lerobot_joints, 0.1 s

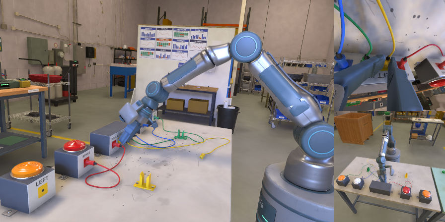R joints 13 38 89 35 28 -25, 747 -100 48, 51 16 -84, 20 93 30, 12. Torso joints 95. Base. Camera 546 781 384, 3 -98 -22, -100 -5 7
{"j1.pos": 13.4, "j2.pos": 38.4, "j3.pos": 88.9, "j4.pos": 35.2, "j5.pos": 28.5, "j6.pos": -24.9, "grip.pos": 13, "t1.pos": 94.6, "forward.pos": 0.0, "left.pos": 0.0, "turn_left.pos": 0.0}

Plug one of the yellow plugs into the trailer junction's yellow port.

{"j1.pos": 13.4, "j2.pos": 38.0, "j3.pos": 89.8, "j4.pos": 36.5, "j5.pos": 27.5, "j6.pos": -26.4, "grip.pos": 0, "t1.pos": 94.6, "forward.pos": 0.4, "left.pos": -0.1, "turn_left.pos": 0.0}
